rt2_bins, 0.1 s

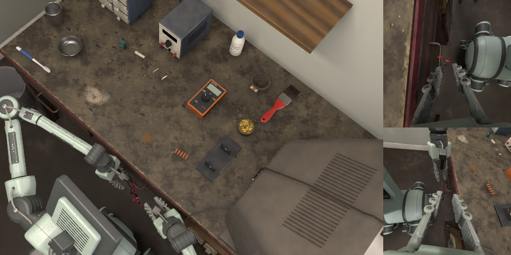R 374 -100 875, 18 68 -71, 97 -26 0, 28. L 385 79 717, 10 -32 -94, -95 -30 0, 29. Camera 155 -328 2394, 32 19 -93, 65 -76 7

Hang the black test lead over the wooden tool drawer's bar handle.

0 128 128 128 128 128 128 193 128 128 129 128 128 128 188
